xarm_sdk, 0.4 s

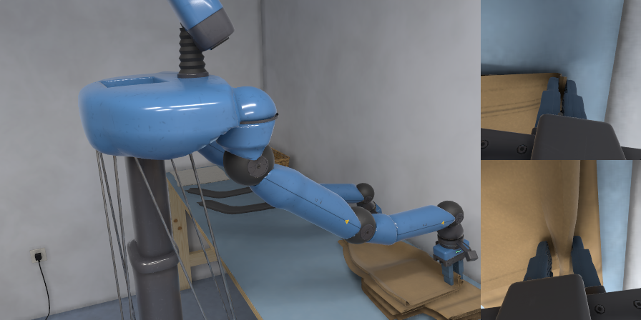R 732 -232 57, 19 0 -98, 98 -2 19, 26. L 762 180 32, 41 26 -87, 91 -14 39, 8. Base. Camera -273 -1050 788, 36 89 -28, 92 -38 -5
right.set_servo_cartesian([732.3, -231.9, 57.4, 168.9, -0.2, 88.6])
right.set_gripper_position(239)
left.set_servo_cartesian([761.8, 180.4, 32.5, 156.1, -17.4, 88.7])
left.set_gripper_position(72)
base.move(0.0, 0.0, 0.0)

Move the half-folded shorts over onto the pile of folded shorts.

right.set_servo_cartesian([739.8, -231.3, 58.8, 168.4, -0.1, 88.5])
right.set_gripper_position(420)
left.set_servo_cartesian([767.5, 179.5, 34.2, 156.1, -17.1, 88.2])
left.set_gripper_position(378)
base.move(0.0, 0.1, 0.0)
